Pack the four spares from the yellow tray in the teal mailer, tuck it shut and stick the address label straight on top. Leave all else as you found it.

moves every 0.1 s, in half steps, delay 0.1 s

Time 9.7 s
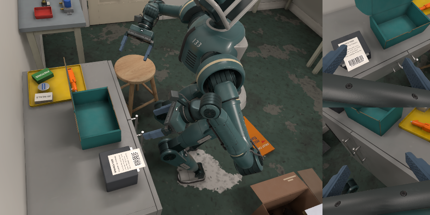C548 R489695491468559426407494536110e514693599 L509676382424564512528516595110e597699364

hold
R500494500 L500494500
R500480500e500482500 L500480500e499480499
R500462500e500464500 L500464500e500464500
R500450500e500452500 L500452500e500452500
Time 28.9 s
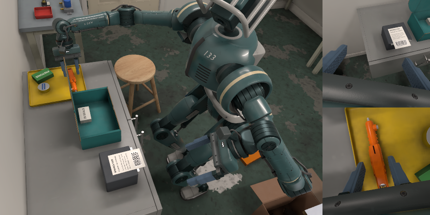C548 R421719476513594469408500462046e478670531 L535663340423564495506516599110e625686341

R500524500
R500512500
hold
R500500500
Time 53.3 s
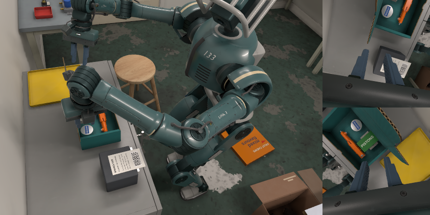C548 R440668441490596473401494513030e474651517 L457665372490598518592503539030e533644349

R445496524513450496500 L467538515497512494500
R443498522513450496500
R455514517510458496500
R467534510509470497500 L500500500
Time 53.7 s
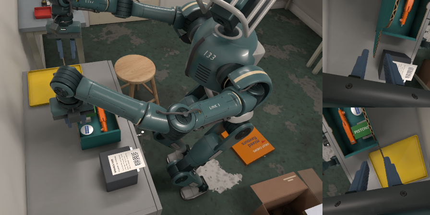C548 R429667446503598480403498478030e474645509 L451671375495598517595499532030e525642359

R482532504504482499500
R492516500
hold
R500500500
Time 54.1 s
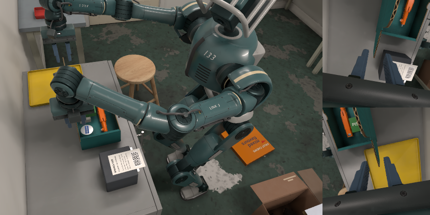C548 R426672447506598483406500467030e475645504 L451671375494598517595500533030e525642359

R499502501501500501496 L499502501500500500496
R499512501 L497512503
R497524500500500500496 L497526506500502500500
R499538499500500500496 L496540507
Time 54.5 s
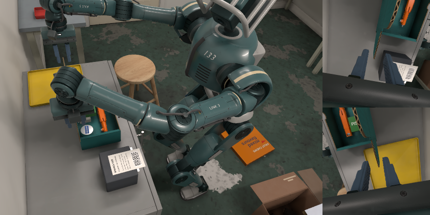C548 R426674447506598483406500467024e475645504 L451673375494598517595500532030e525643359

R500546494500500500496 L497548508
R501548493500500500496 L497546508
R501540493500500500496 L497540506500500500496
R501524496 L499524504
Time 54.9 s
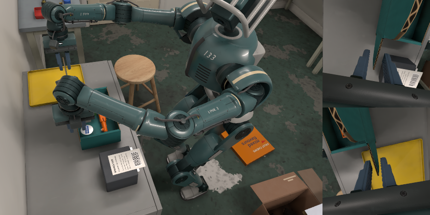C548 R426683446506598483406500467016e474650505 L450682377495598517595500532023e525647358

R501508499 L501510501500500500496
L500500500500500500500
R500500500500500500496 L500500500500500500496
hold
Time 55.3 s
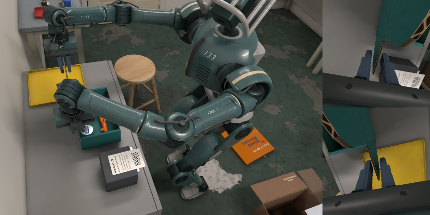C548 R426685446506598483406500467012e474652506 L450684377495598517595500532015e525649357

R500500500500500500497 L500500500500500500496
hold
R500500500501500499497 L500500500500500500497
hold
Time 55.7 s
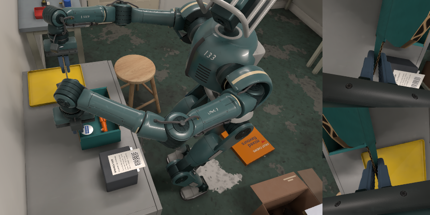C548 R426685446506598483406500467004e474652506 L450684377495598517595500532006e525649357

R500500500500500500500 L500500500500500500497
hold
R501500501500502500497
R504500501500514500500 L504500501500486500500
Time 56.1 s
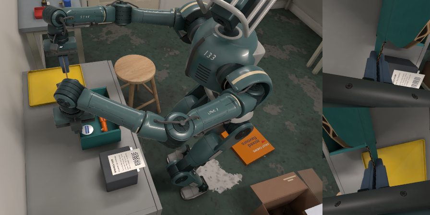C548 R426685446506598483406500467002e474652505 L450684377495598517595500532002e525649357

R508500503500530500500 L510500504500470500500
R511500503500538500506 L511500506500460500506
R513500501500540500500 L511500506500458500500
R513500501500540500500 L513500507500460500500
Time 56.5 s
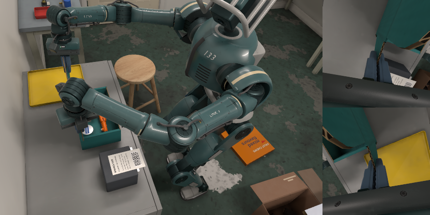C548 R428685446502598483401500487002e474653509 L452684378491598515586500551002e527650355

R514500500500540500500 L511500509500460500500
R514500500501542499500 L510500510500460500500
R513500499500542497500 L508500509500458500500
R511500497501542499500 L507500510500458500500
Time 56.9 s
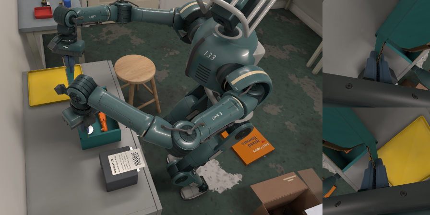C548 R431685446497598483401500516002e474655513 L454684380488599512568500573002e529651351

R513500496500540500500 L507500510500460500500
R513500496500540500500 L507500510500460500500
R511500494501540499500 L507500513500460500500
R511500494501540499500 L506498511500460500500
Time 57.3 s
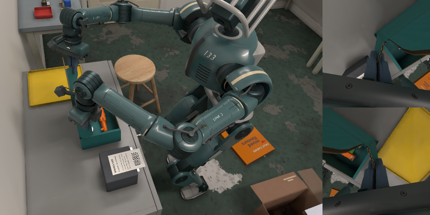C548 R433685445492598484410500543002e474656515 L456684382485599508544500590002e530651350

R511500494501542499500 L504500513500460500500
R514502494499540501500 L504500513499460504500
R514502494497540506500 L508502514499460507500
R517504494496540507500 L510502516499460510500
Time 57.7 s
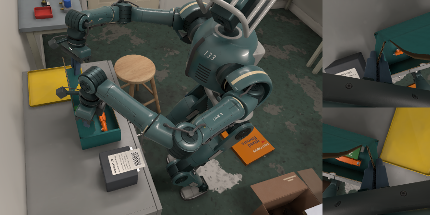C548 R435685444488598486423500564002e474656515 L457684384483598504521500598002e530651350

R517504494494538508500 L510504516499460513500
R514506494494538508500 L507504516499462513500
R516506493493540510500 L508504514500462514500
R517506494491538511500 L508506514500464517500
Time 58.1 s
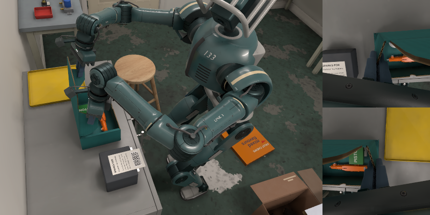C548 R439686442476596487447498584002e474657517 L459685388475597496490502599002e532652349

R518508496490534515500 L511508514498466521500
R520512497487532518500e503522511 L513510516498468524500
R518514499486528520500e504526516 L514512514498472527500
R513510499491518514500 L510510510500482520500
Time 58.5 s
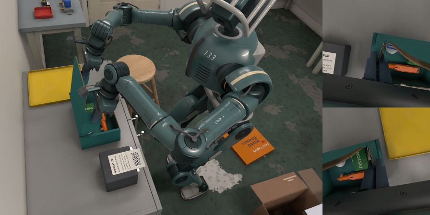C548 R443688441461591486468501595002e475660519 L461687391462592487467500594002e533653347

R506504500497508506500 L504504504500492508500
hold
hold
R503510506496498513500 L508510503496496513500
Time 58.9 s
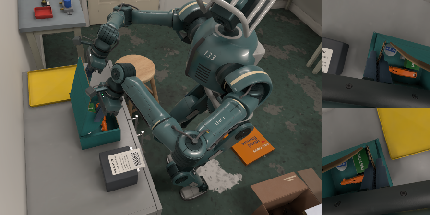C548 R444689441456589486473502596002e475663521 L462688392458589484462498592002e534654346

R507520507491494525500 L517520509490494527500
R513526510490496532500 L523524511488496534500
R514526509490498532500 L520524509488500534500
R514528509490500532500 L518526507487502532500
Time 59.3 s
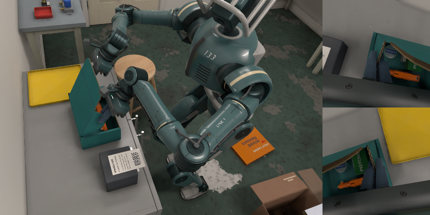C548 R447692442442578478469504595003e476666526 L465691394443579477460498591003e536657344

R514528509490500532500 L517526506489502531500
R511528509493500532500 L514526506489502531500
R510528507493500532500 L513526504487504530500
R507520504496500524500e503500511 L511520503491504523500
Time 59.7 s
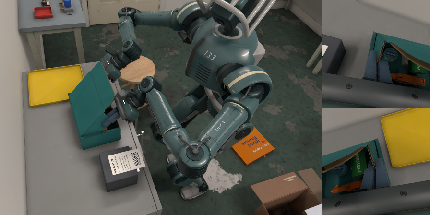C548 R450698444426560471467503594003e479673533 L468697395426561470461498592003e539662342

R503514503498500516500e493468504 L507514501494504514500e506510497
R504510496499498513500e486442494 L506510503496504510500e501496499
R511510483497496511500e478404472 L503510506496504510500e490472504
R509508489500496511500e475362452 L504510504496504510500e484450507
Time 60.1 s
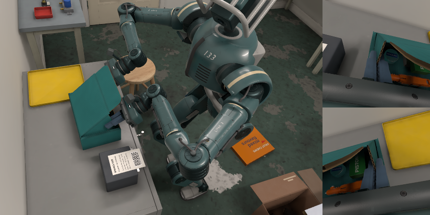C548 R451701444420551468465503594003e479668535 L469699395420551468463499593003e540665342

R497506506503498511500e488362453 L503508503496506507500e487448507
R491502511503500506500e497414472 L501504504497506503500e490468504
Le499490501
R494498503
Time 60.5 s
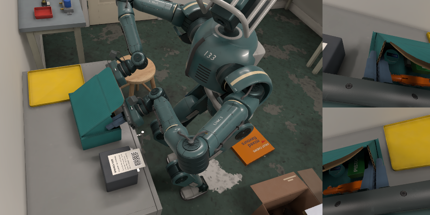C548 R452702445417545467463501593003e476646528 L470701395417545468464500593003e537657343

hold
hold
hold
R496498501501504501523
hold
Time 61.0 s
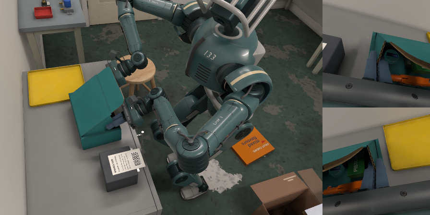C548 R452702445417545467463501593003e476645528 L470701395417546468464500593003e537657343

hold
L500502500500500500500
hold
hold
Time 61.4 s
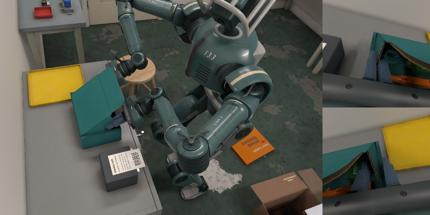C548 R451702445417545468465500593026e476645527 L470701395417546469465500594002e538657343

R508494503
R532482513
R548474520497498494500
R544476519490496484500
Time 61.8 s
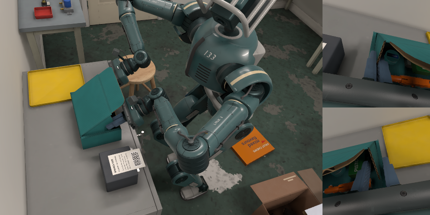C548 R455700447417545468464500593026e476644528 L470701395417545468465500594002e537657343

R530482516485494473500e522482560
R518488513478492463500e532486578
R511494511473490456500e541496589
R508494509473488453500e545498588
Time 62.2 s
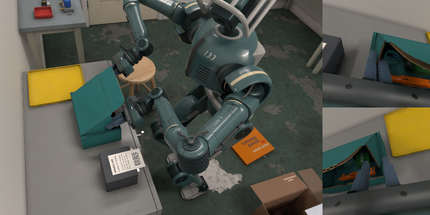C548 R461696450429557458462520591026e481641540 L470701395417545468465500594002e537657343

R506494509473488453500
R507492507473490453500
R508490509473490453500
R507490507472488455500
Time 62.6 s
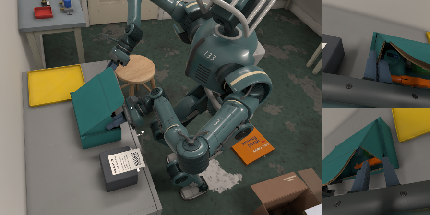C548 R463695452454567442467548582026e490642556 L470701395417545468465500594002e537657343

R504490507471488453500
R503488506472490452500
R503486506473490453500
R503486506473490453500
